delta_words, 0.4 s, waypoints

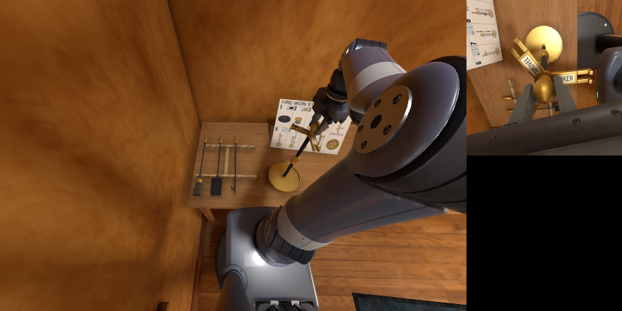R 286 402 373, -1 100 0, 15 0 -99, 31. Base. Head 0 57. Camera 835, 0 84 54, 100 0 0

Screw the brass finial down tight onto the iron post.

R left 1 up 1 near 1 tipnear 1 cw 55 tipright 1 close 10 B500500500
